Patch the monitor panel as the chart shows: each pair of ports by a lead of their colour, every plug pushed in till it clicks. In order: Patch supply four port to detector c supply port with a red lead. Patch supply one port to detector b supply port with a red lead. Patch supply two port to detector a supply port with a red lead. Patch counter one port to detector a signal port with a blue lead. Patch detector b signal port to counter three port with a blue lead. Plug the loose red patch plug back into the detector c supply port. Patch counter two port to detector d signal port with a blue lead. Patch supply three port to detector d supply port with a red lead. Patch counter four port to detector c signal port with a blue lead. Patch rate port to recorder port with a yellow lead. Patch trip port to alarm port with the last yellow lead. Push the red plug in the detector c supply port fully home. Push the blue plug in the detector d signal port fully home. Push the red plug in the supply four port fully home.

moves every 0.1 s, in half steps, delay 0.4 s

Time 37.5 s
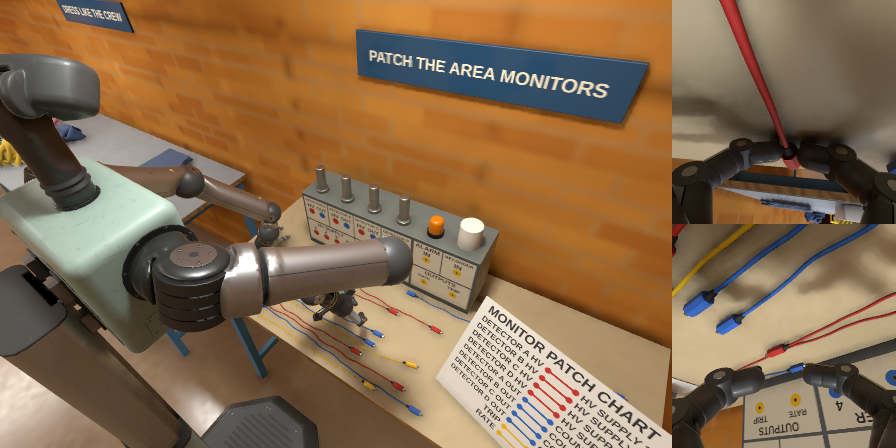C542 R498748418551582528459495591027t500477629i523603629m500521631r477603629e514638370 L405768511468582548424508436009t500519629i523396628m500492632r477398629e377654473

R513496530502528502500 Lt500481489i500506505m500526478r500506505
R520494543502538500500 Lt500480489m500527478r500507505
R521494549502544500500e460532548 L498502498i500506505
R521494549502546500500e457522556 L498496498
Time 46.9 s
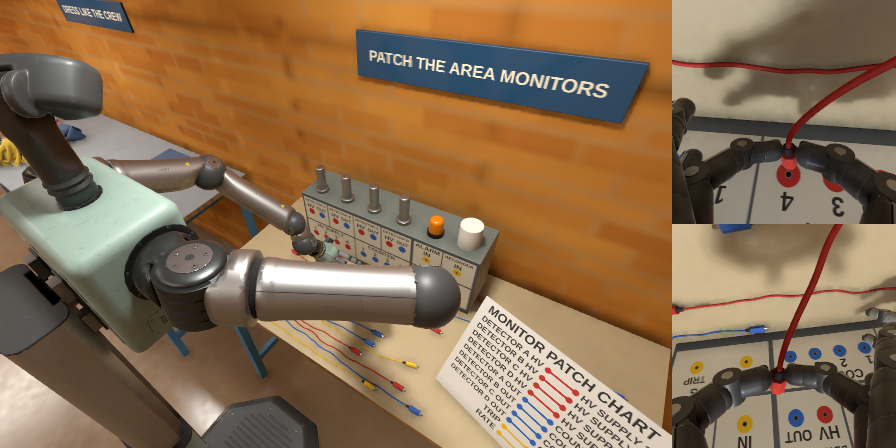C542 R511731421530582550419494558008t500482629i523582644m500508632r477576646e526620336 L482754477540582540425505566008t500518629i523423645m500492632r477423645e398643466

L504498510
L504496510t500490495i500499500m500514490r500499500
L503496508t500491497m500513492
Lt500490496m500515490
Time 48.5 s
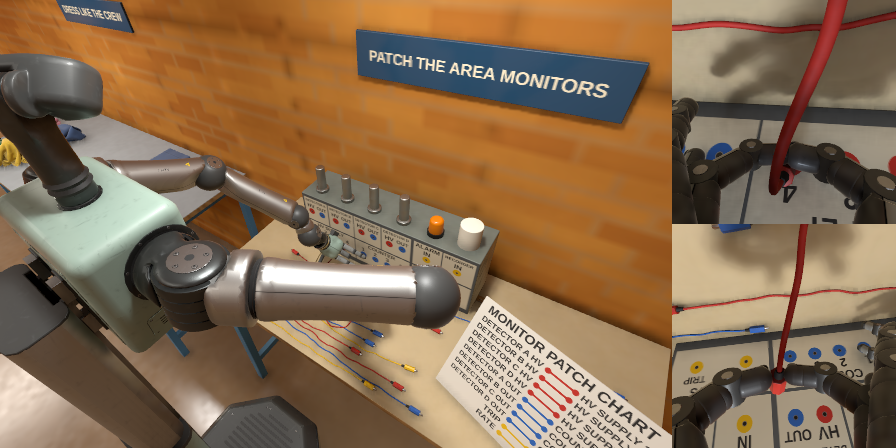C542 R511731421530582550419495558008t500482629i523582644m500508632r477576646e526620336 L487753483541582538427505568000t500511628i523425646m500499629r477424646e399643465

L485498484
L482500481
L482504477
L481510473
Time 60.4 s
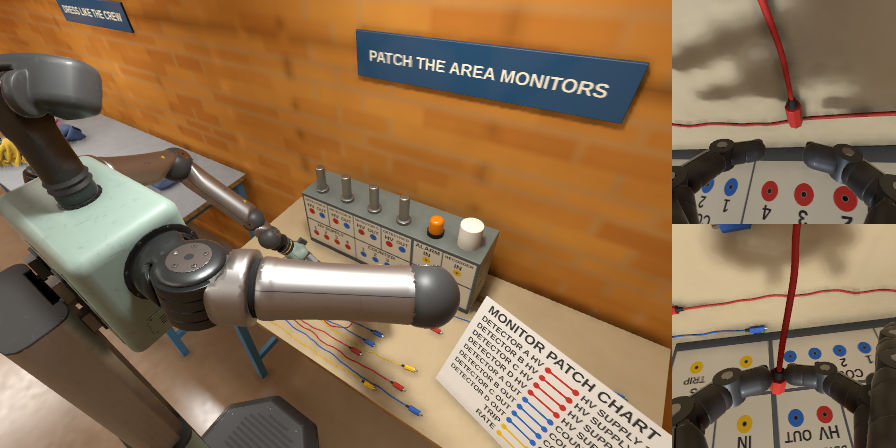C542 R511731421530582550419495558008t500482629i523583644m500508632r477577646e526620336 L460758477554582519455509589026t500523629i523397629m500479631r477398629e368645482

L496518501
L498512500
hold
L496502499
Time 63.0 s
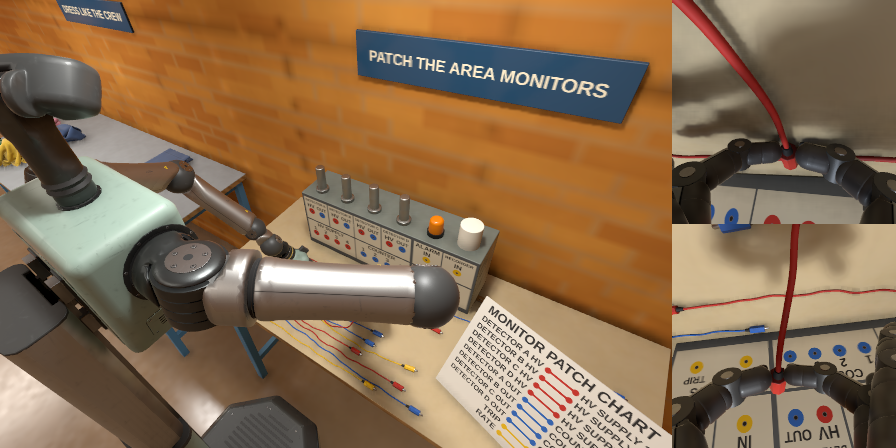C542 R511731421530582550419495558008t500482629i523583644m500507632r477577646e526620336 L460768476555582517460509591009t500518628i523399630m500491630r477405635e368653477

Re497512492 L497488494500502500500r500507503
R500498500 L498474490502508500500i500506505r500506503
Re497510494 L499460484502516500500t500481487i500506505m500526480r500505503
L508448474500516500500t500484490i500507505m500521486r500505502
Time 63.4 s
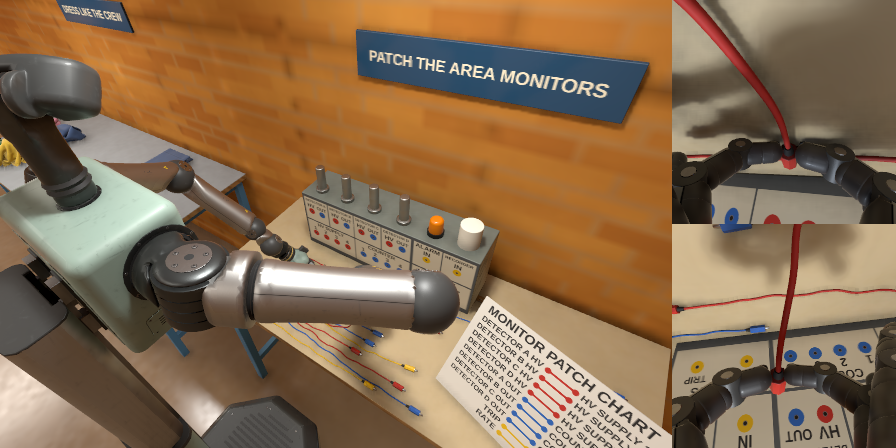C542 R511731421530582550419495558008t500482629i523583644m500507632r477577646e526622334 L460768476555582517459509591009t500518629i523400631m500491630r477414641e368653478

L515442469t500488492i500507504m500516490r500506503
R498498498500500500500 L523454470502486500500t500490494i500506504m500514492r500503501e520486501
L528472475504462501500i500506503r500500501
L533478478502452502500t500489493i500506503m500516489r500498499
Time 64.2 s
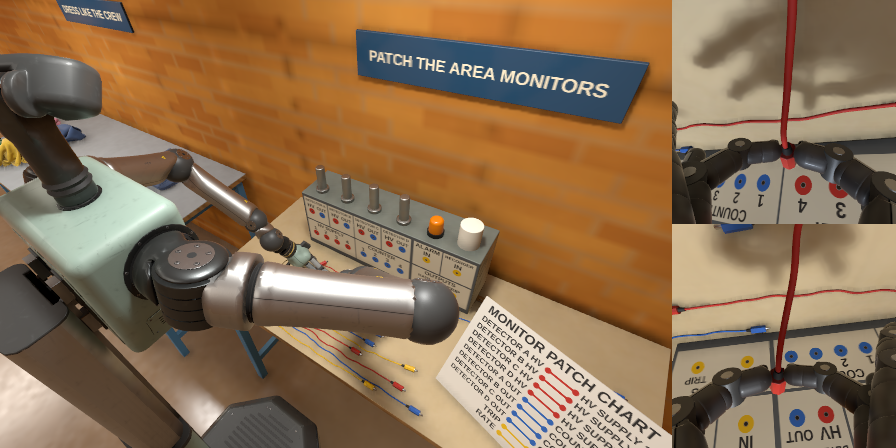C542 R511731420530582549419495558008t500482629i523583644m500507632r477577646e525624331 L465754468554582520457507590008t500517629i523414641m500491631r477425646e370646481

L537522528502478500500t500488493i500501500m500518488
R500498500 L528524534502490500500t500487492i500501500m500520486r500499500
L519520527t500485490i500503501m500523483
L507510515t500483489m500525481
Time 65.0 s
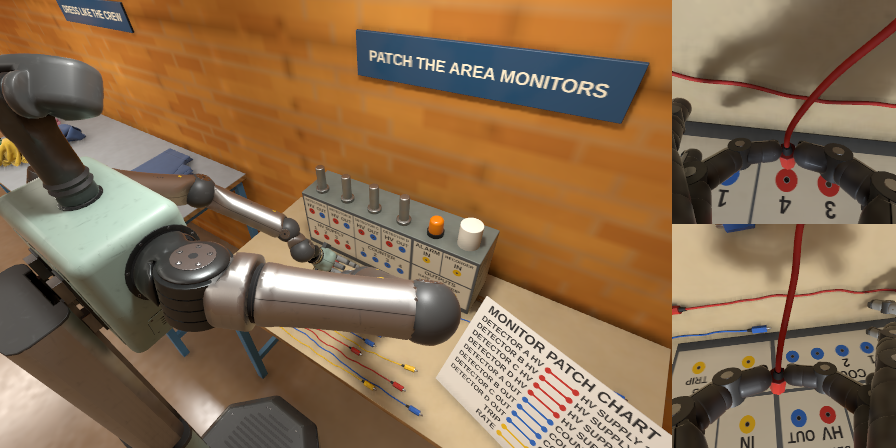C542 R512731420530582549419494558008t500482629i523583644m500507632r477577646e525624331 L480756472538582544420505560008t500516629i523421645m500491631r477422645e386658464

L504492510498504500500r500499500
L508484521498510500500e508480511
L511482529498512500500
R496498499 L511484529498510500500i500498499r500499500
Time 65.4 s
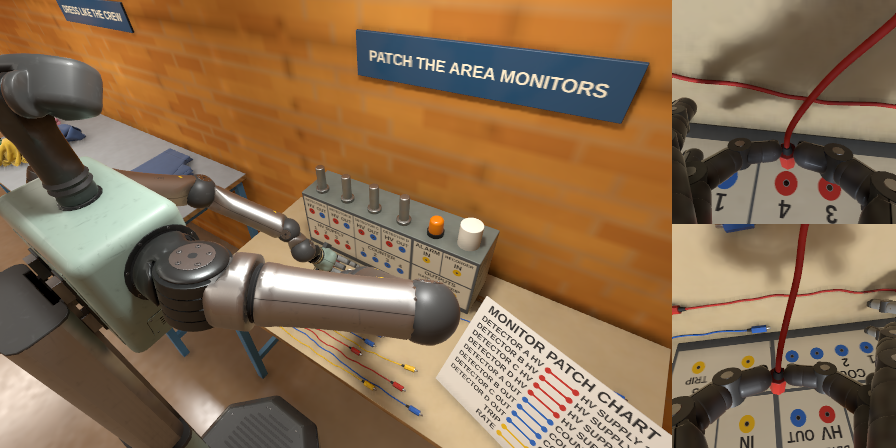C542 R511731420530582549419494558008t500482629i523583644m500507632r477577646e525624331 L480756473538582543421505561008t500516629i523425646m500491632r477424646e387658464

L510490525498506500500
L509494519
L508498513
L506498513
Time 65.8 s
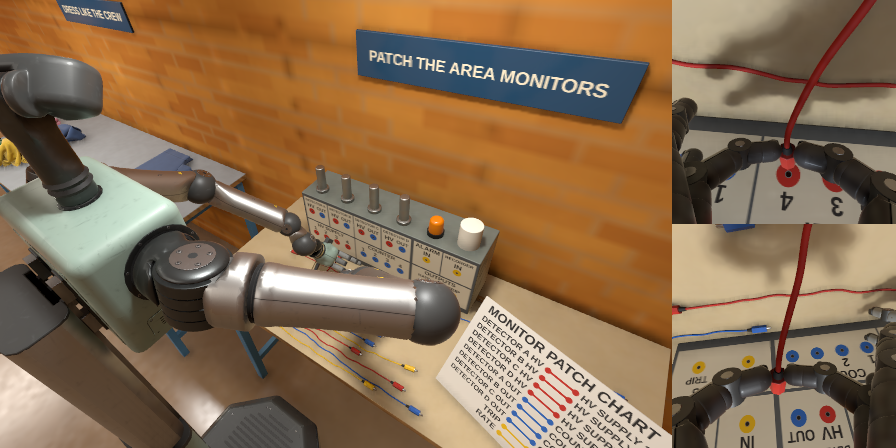C542 R512731420530582549419494558008t500482629i523583644m500507632r477577646e525624331 L482754477540582540424505565008t500516629i523424646m500491632r477423646e387655466

L506498511
L506496509m500516490r500499499
L504496510t500488492m500519487
L503496508t500486491m500522484
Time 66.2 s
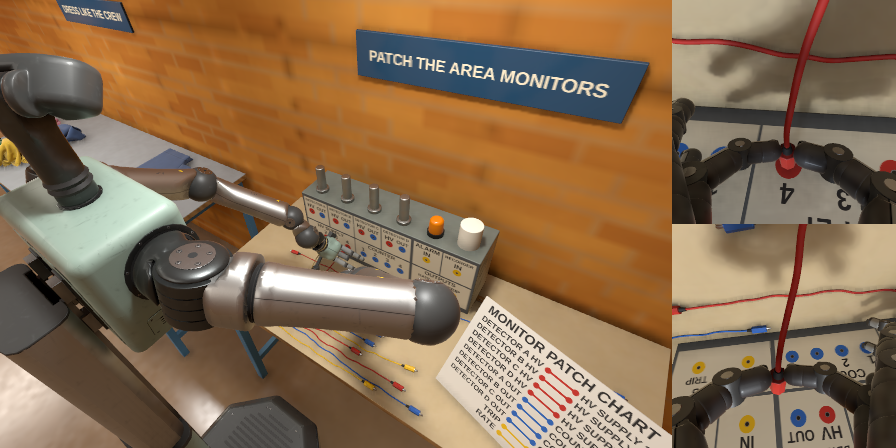C542 R511731420530582549419494558008t500482629i523583643m500507632r477577646e525624331 L485753481541583539426506567008t500516629i523423645m500491632r477422646e389653466

Lt500484490m500524482r500501500
Lt500483488m500527479r500501500
Lt500481487m500529476
L503496508
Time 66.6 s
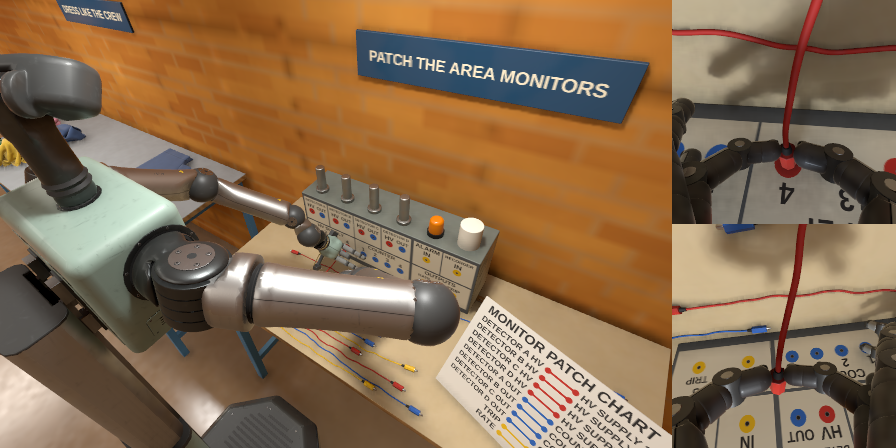C542 R511731420530582549419495558008t500482629i523583643m500507632r477577646e525624331 L486753482541583538426506567008t500516629i523423645m500490632r477422645e390653465

L506496511
L509496515
L509494517
L509494515
L509492515
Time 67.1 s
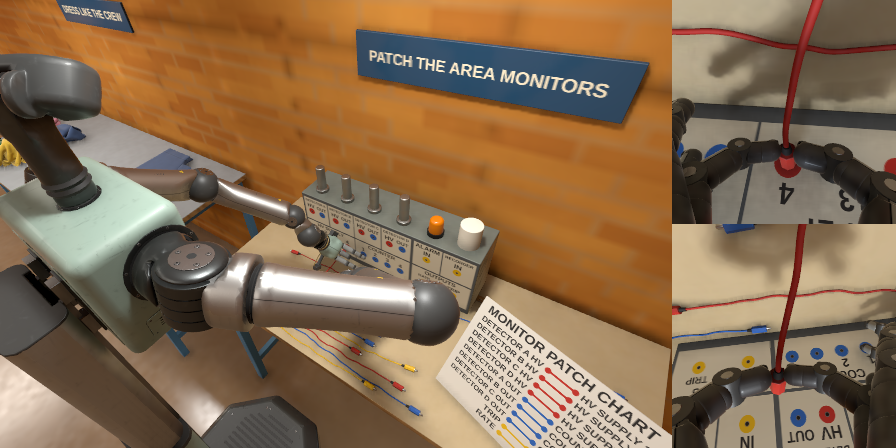C542 R511731420530582549419494558008t500482629i523583643m500507632r477577646e525624331 L486753482541583538426505567008t500516629i523423645m500490632r477423645e390653465

L509492517
hold
Rt500510494m500485490
hold
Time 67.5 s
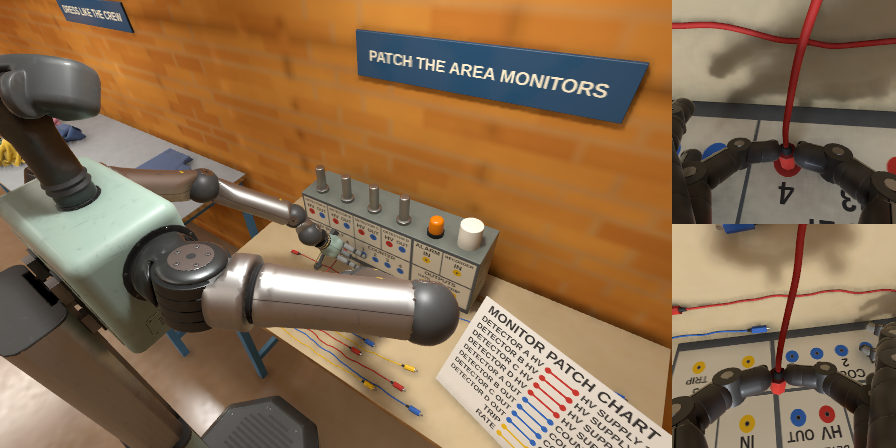C542 R511731420530582549419495558008t500482629i523583643m500507632r477577646e525624331 L487753483541583538426505567008t500516629i523423645m500490631r477423645e391653465

Lt500484489m500526480
R493498507 L506494509t500493496m500512493
R489496516 L501496504t500501500m500501500
R479492528498498500500 L498498498m500499500
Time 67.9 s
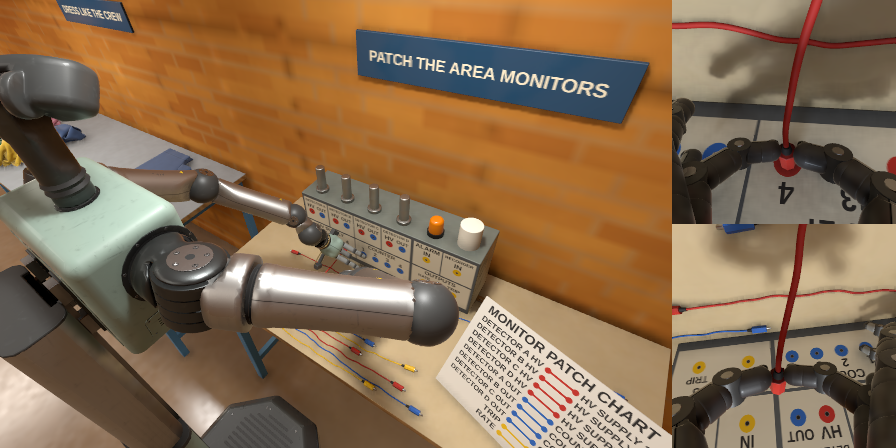C542 R511731420530582550419495558008t500482629i523583643m500507632r477577646e525624332 L487753483541583538426505567008t500516629i523423645m500490631r477423645e391653464

R470488538498496500500 L495498495t500501500
R460484548 L488486488t500501500m500498500
R453482555498496500500 L480468477t500503500i500498499m500497500r500498499
R448480562498494502500 L470452469t500505500i500490495m500492500r500490495
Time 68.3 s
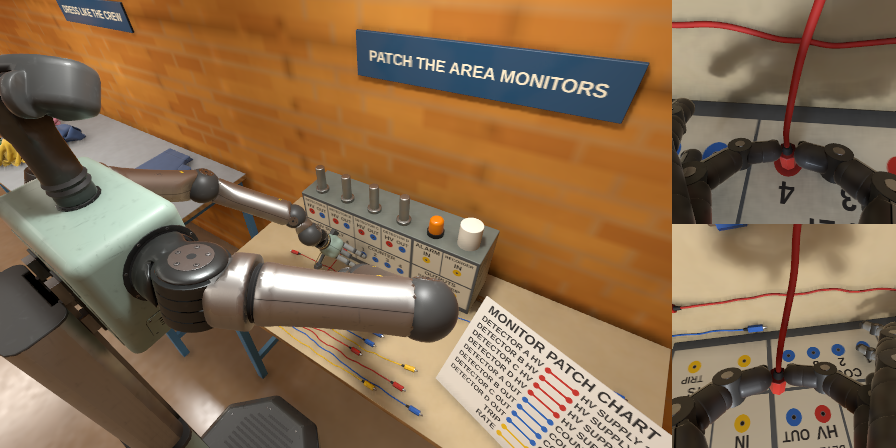C542 R510730422530582549419495558008t500482629i523583643m500507632r477577646e525624333 L487753483541583539426506567009t500517629i523423645m500491631r477423645e391653465

R448480564498496502500e489502579 L462442466t500508500i500483491m500489499r500483491e469480534
R450482564498496500500e484502582 L443442477500498500500t500505500e456478540
R451482565498496500500e481504578 L422448495500496500500t500502500i500485490m500495499r500487491e437482544
R456486564498496500500e478506573 L402460519502494500500t500499500i500490492r500490492e418484545
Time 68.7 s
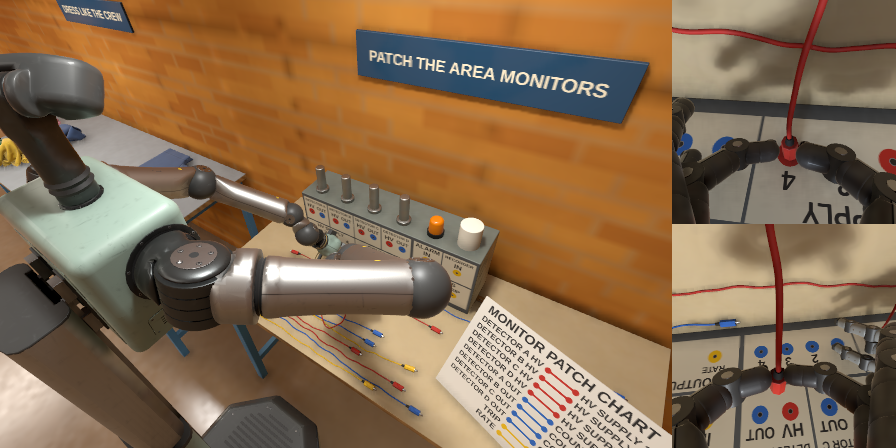C542 R503728432528582549417495556008t500482629i523583643m500507632r477577646e525625344 L485750481541583539426506567012t500518629i523423645m500489631r477422645e388652468

R464492563498496500500t500511494m500484489e477506565 L392472535500494500500i500493494e408480544
R485500564500500500500t500513492m500481486r500498501e477508557 L384482534500494500500r500492493e403478539
R506506560t500515490m500478483r500495503e478510547 L382486533502496502500i500497498e398474534
R515516548r500496502e480512538 L388482536504498499500r500493494e397470526
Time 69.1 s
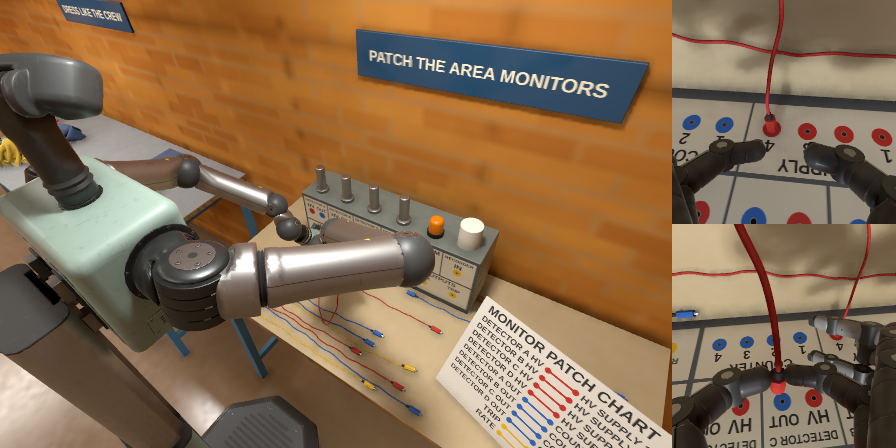C542 R491724447524584549415494552008t500482629i523583643m500507632r477578645e521626361 L470737478541582540424506565028t500524629i523403634m500479630r477406636e376648477

R516522532t500515491 L396482543504496499500r500498498e402468519
R516518522t500512493i500504497m500482487 L418488533502496500500e424476509
R511510516t500510494m500485490r500498500 L445490522502496500500r500501501e450482505
R507506507 L471494511
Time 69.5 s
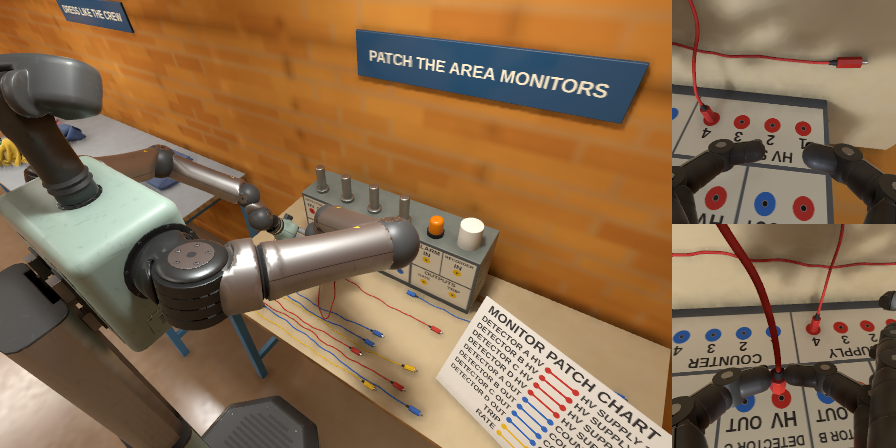C542 R488725460523584549413495550008t500482629i523584643m500507632r477580645e517628372 L447733487538582542421506561027t500523629i523398629m500479630r477398630e355643485

R504502499i500505497
Lr500501501
hold
hold
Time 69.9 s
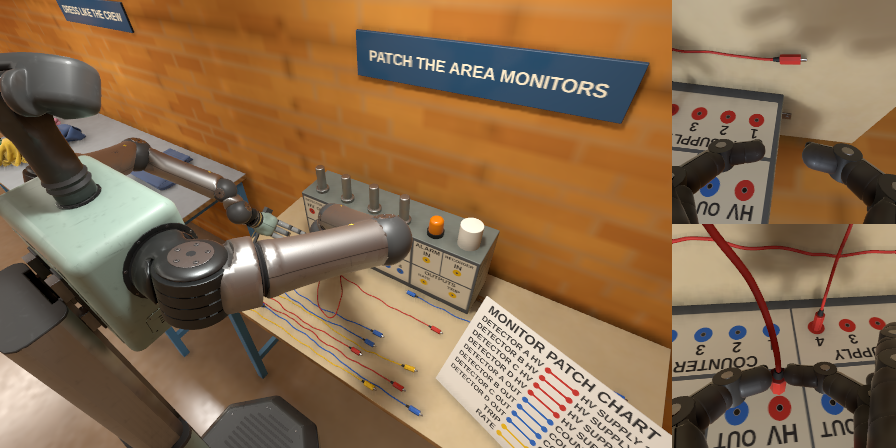C542 R491729465524584549414495551008t500482629i523583644m500507632r477577645e515629376 L431731493537582544419505558027t500523629i523397629m500479630r477397628e338638488

hold
hold
L499500496
hold
hold
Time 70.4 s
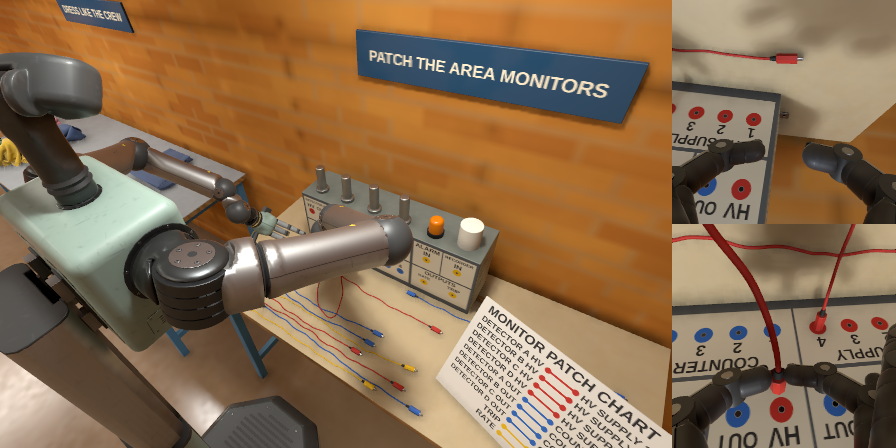C542 R491729465524584549414495551008t500482629i523587642m500507632r477576645e515630376 L431730494537582544419505558027t500523629i523397629m500479630r477397629e337637488

hold
R506492509500498500500
R512484520
R515482526
R514488524498500502500
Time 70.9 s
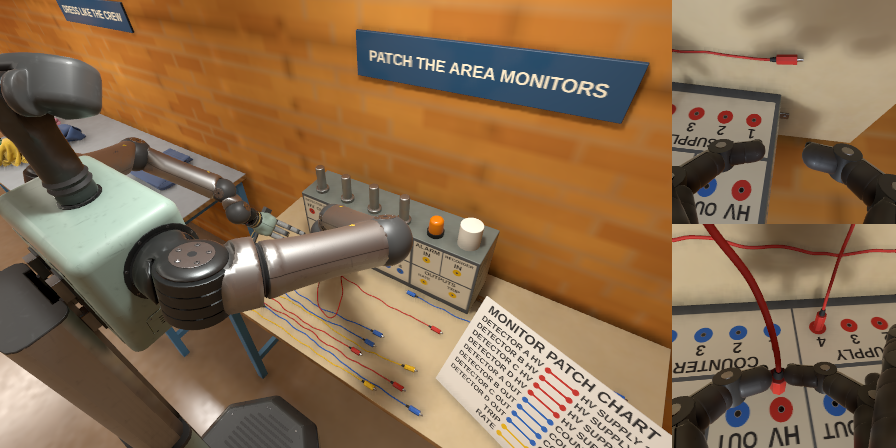C542 R491729465524584549414495551008t500482629i523587642m500507632r477576645e515630376 L431731494537582544419505558027t500523629i523397629m500479630r477397629e337637488

R513492518
R513494514500500500500
R510498510
R506498511
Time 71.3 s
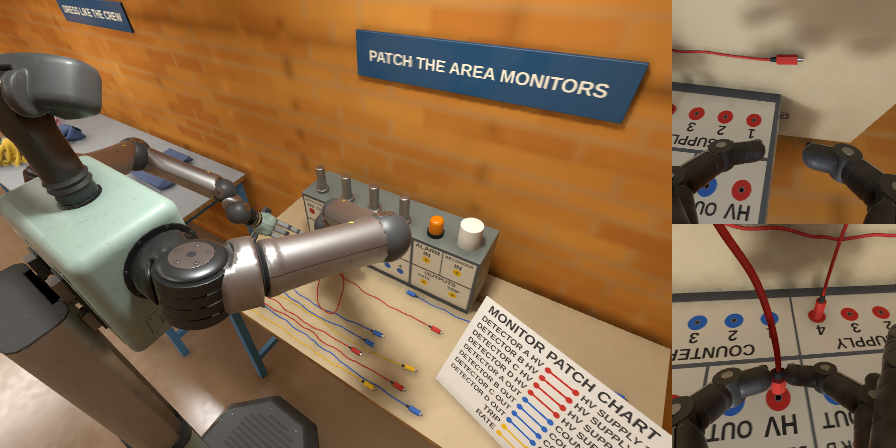C542 R494727470523584549413495550008t500482629i523587642m500507632r477576645e514629377 L431731494537582544419505558027t500523629i523397629m500479630r477397629e337637488

R506498509 L500498498
R508496509t500511494m500483489r500501500
Rt500513492m500481486
Rt500515491m500478484
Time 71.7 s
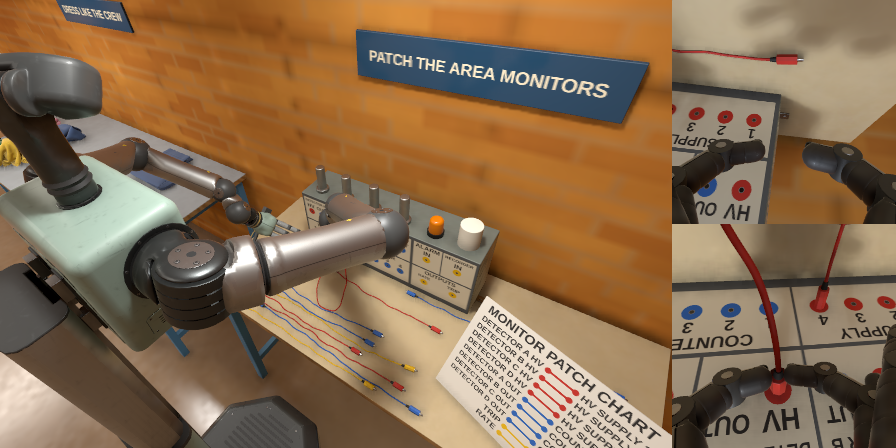C542 R496726473523584549413494550008t500482629i523587642m500507632r477576645e513628379 L431731494537582544419505558027t500523629i523397629m500479630r477397629e337637488

Rt500516490m500476481
Rt500518488m500473478
R505496505t500519487m500471475
R506496509
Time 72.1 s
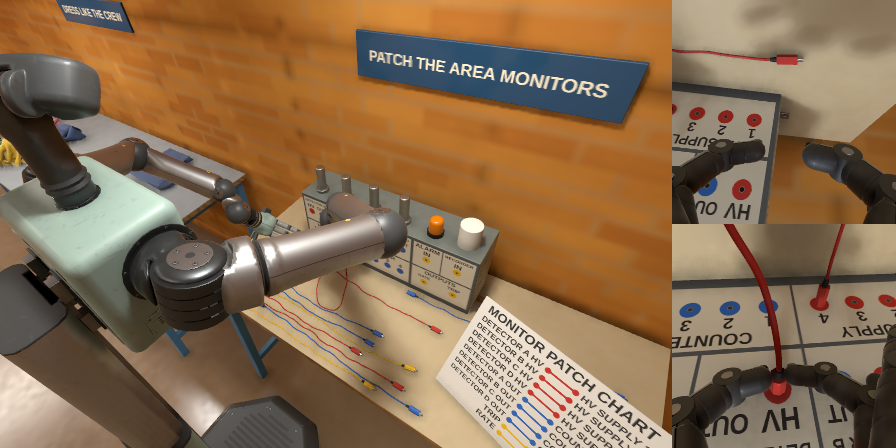C542 R497726474523584549413495550008t500482629i523587642m500508632r477577645e513628380 L431731493537582544419505558027t500523629i523397629m500479630r477397629e337637488

R508496511
R510496512
R510494512
R510494512
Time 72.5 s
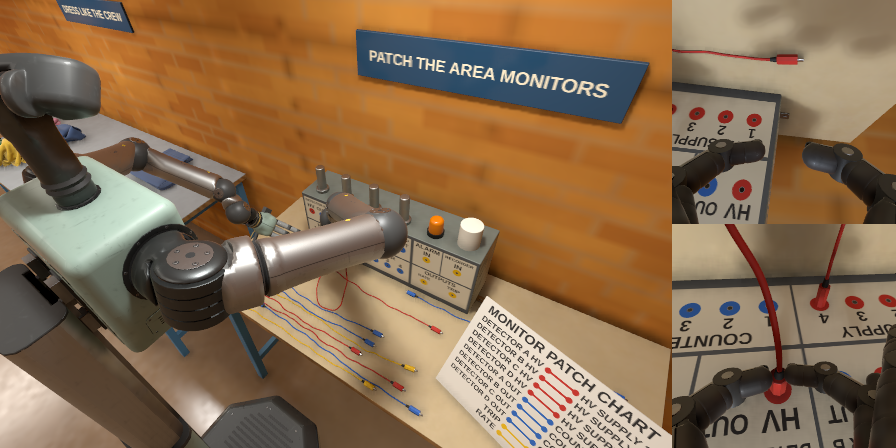C542 R497726474522585548413495550008t500482629i523587642m500508632r477577645e513628380 L431731493537582544419505558027t500523629i523397629m500479630r477397629e337637488

R510494512
hold
hold
R508494513
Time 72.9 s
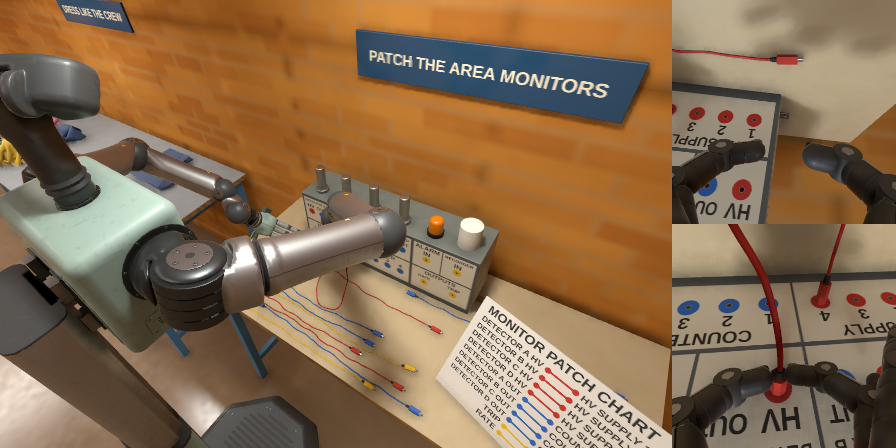C542 R498726475522585548413495550008t500483629i523587642m500508632r477577645e512629380 L431731493537582544419505558027t500523629i523397629m500479630r477397629e337637488

hold
R508494511t500514492m500476482
R505496507t500505498i500501500m500491495 L502500500500502500500
R500496500t500499500m500500501 L504502497500504500500
R497498496m500501500 L506504497500508498500
R495498493t500499500 L507506495498512498500
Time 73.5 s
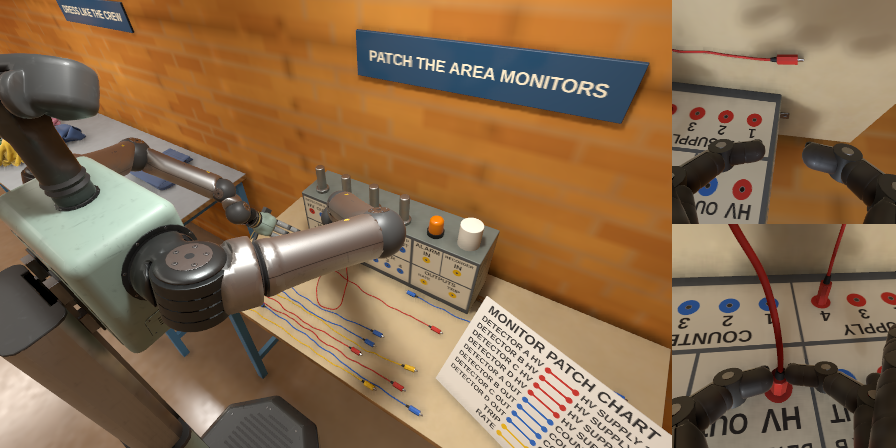C542 R498726475522585548413495550008t500483628i523587642m500508632r477577645e512629380 L431731493537582544419505558027t500523629i523397629m500479630r477397629e337637488

R489484484t500499500i500499501m500502500e506488497 L507506493498514498500
R483468474t500497500i500498501m500504500 L508506490497516496500
R479452463t500494500i500505497m500508499r500508496 L510508490497520496500
R481446450500504500500t500492500i500509493m500512499r500516491 L512510490500522498500
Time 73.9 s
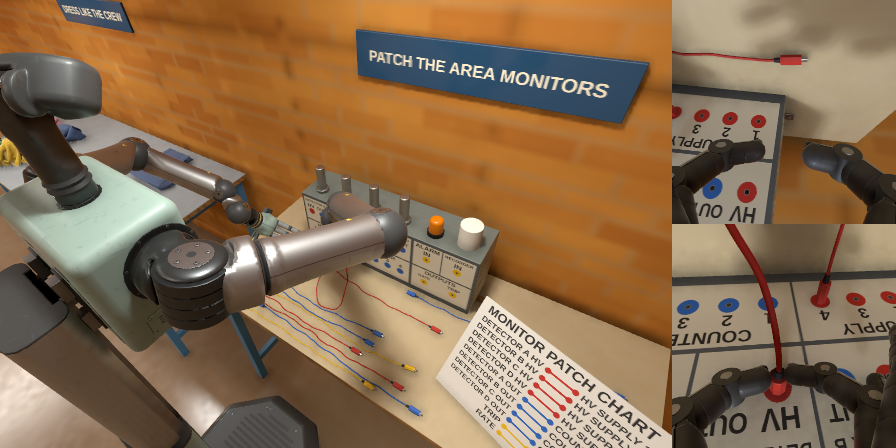C542 R498726475523584549413494550009t500482629i523587641m500508632r477577645e513629380 L432732493539582542422506562027t500523629i523397629m500479630r477397629e337637488

R505458436502516502500t500494501i500510493m500510499r500517490 L514512489500522498500
R533478423502526502500t500497500i500505496m500506499r500516490e524486451 L514512489497522496500
R561504420502534502500t500501500i500510492r500510492 L515512491495520497500
R580522421502540502500t500502500r500507494 L515512491496522499500
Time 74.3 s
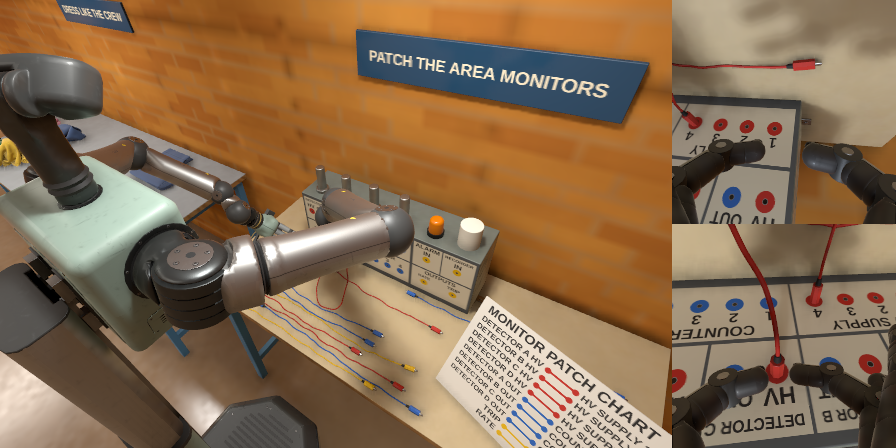C542 R494719469523584549414494550018t500478629i523589640m500513632r477581643e515625377 L434734492546582535431508572027t500523629i523397629m500479630r477397629e335637488

R584534422502540502500t500503501 L514512489498522498500
R586532424504540501500r500503498e511512445 L514510489498522498500
R584530424504540499500t500501500i500502498e509508450 L514512489496522499500e517498503
R584530422504540499500e506510452 L515512491495522497500e521496502
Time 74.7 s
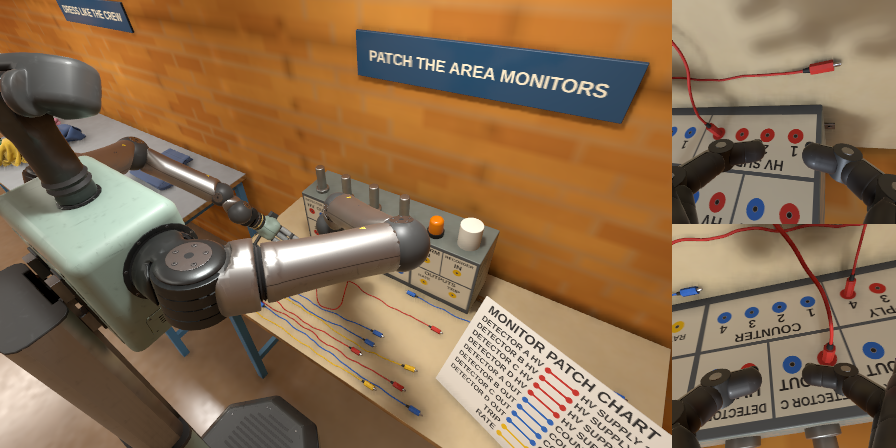C542 R503716453532584545426492567029t500475628i523597634m500521631r477599632e521622366 L438737490552581526443511582027t500523629i523397629m500479630r477397629e336637488

R584532422504542499500e504512455 L513512492497522496500e518500501
R584532424504542499500i500502498e501512461 L515514491498520498500e520506499
R584534424504540499500e500510467 L515522491496518499500
R579538427504540499500 L515528495496514499500
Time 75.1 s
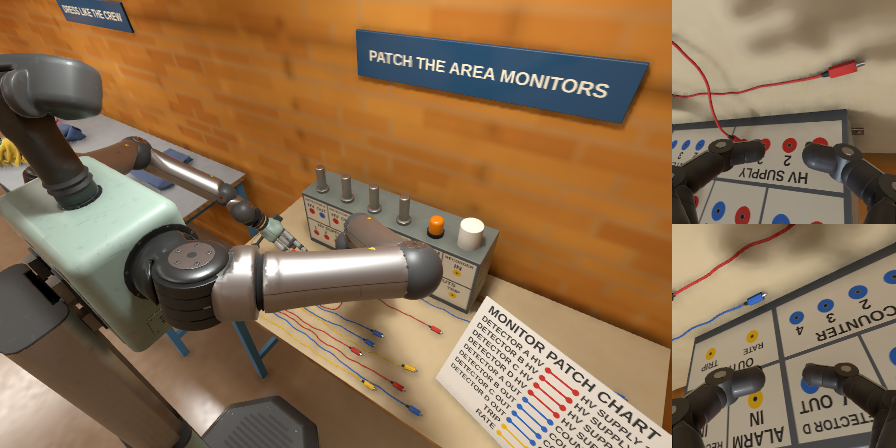C542 R522723437543583536449489586027t500477629i523602630m500521631r477603629e524625353 L442740487556581514458513590027t500523629i523397629m500479630r477397629e338637489

R567544440504538499500 L512532498498508500500
R553548452502532500500 L508530501
R539552467502528498500 L505528503500496500500
R525556479502526498500 L503524506500494498500
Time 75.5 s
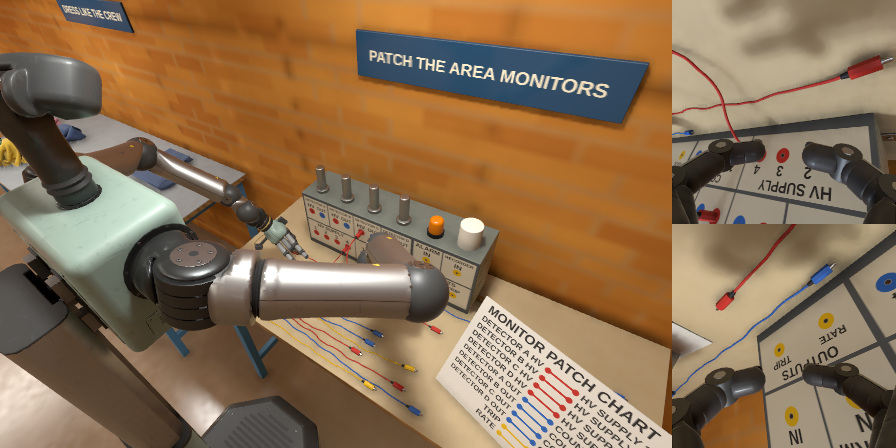C542 R541731420553582523478487597027t500477629i523601631m500521631r477603629e524627343 L445744486559581504471516594027t500523629i523397629m500479630r477397629e342638488

R517564491502526500500 L503522504500494498500
R514566500502526500500e475548555 L502518502500494500500
R509554505500520500500e477538553 L500512502500494500500
R505540505500514500500 L498510502500496500500
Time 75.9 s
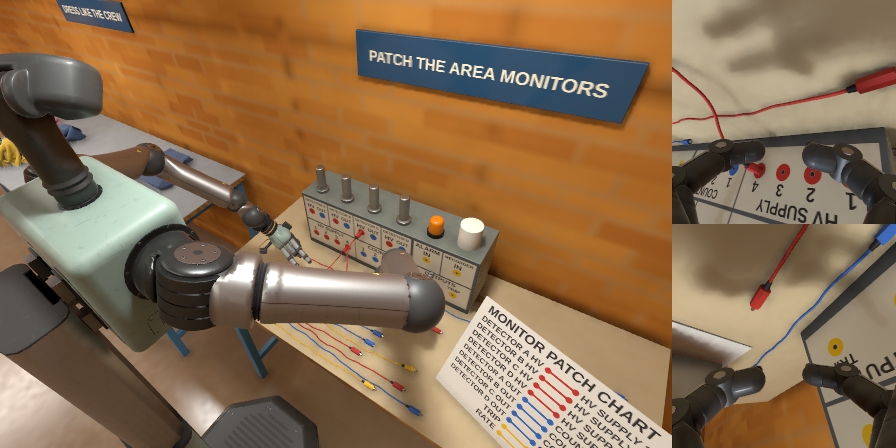C542 R552743411557581511502485599027t500477629i523601631m500521631r477602629e523633342 L448751486559581503472517594027t500523629i523397629m500479630r477397629e346642487

R500520502500508500500 L498504500
Rr500499501
hold
hold
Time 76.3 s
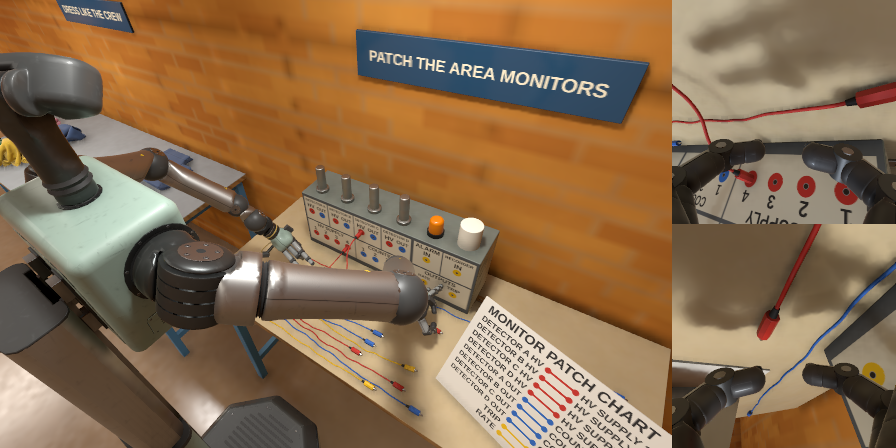C542 R556756411558581502519485597027t500477629i523601631m500521631r477602630e518642352 L448755487559581505468517593027t500523629i523397629m500479630r477397629e348645485

R500498500r500499500 L506512509500508500500
Rr500502498 L513524518500516500500
Rr500502498 L516534524500520500500
L516534522500520500500
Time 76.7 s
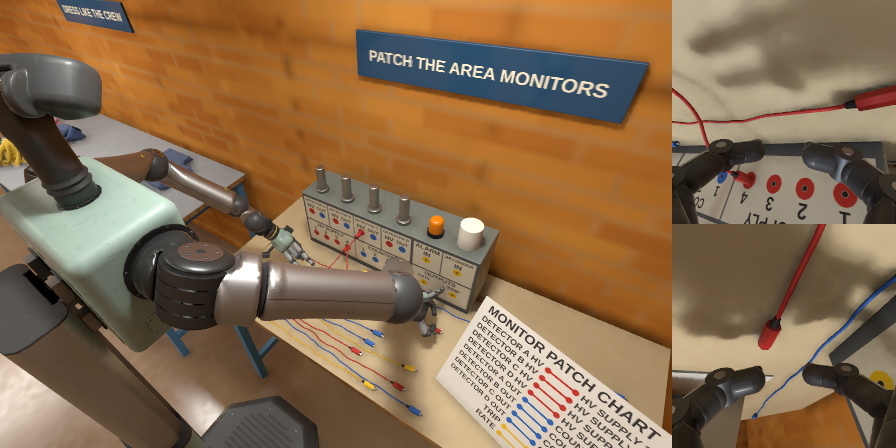C542 R556757411559581501521484596027t500477629i523601631m500521631r477601631e517645354 L448755487559581505468517593027t500523629i523397629m500479630r477397629e348646485

Rr500503497 L511530514500514500500
Rr500504497 L506524509
L501522504500502500500
L496518499
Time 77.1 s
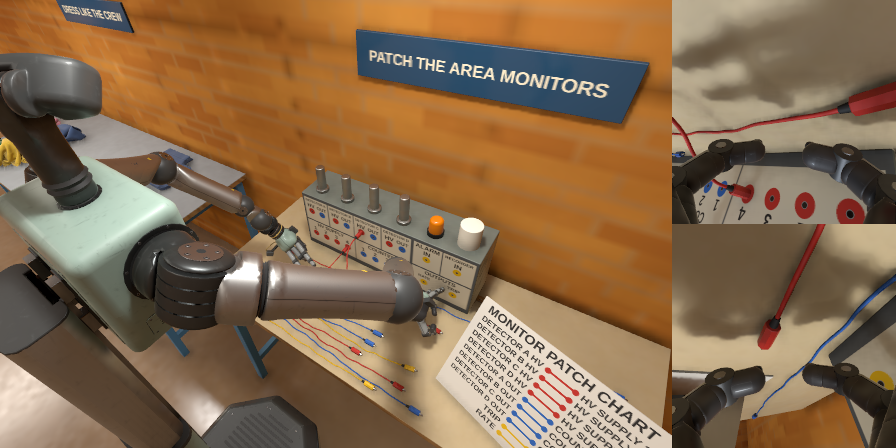C542 R556758411558581501521484596027t500477629i523601631m500521631r477600631e517645354 L451761491559581498479517596027t500523629i523397629m500479630r477397629e354648483

Rr500504496 L485510482
L474504468
Rr500505496 L468504459e477496506
Rr500504496 L468502459
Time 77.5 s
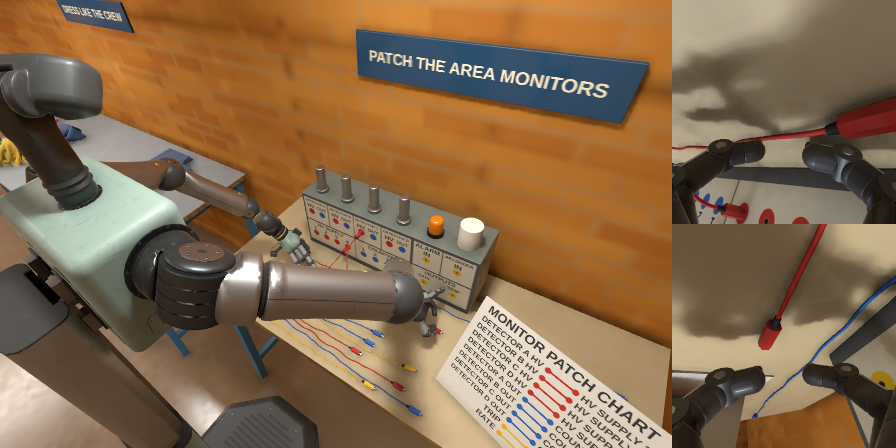C542 R556758410558581501521484596027t500477629i523601631m500521631r477601631e517645354 L453767493559581495484517597027t500523629i523397629m500479630r477397629e360652480

Rr500505496 L479490473t500501501
Rr500503497 L490474490
Rr500502498 L498448498
L495436497500496500500
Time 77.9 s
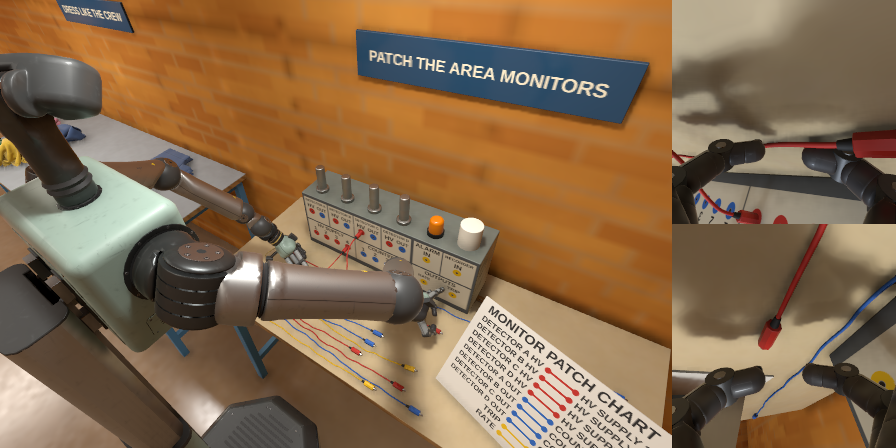C542 R556758410558581500521484597027t500477629i523601631m500521631r477602630e517645354 L449767487559581496484517597026t500522628i523397629m500479630r477397629e356652481

L493440497500482500500
L492456499500464500500
L490474502500454500500e480502499
L490488502500450500500e491510495
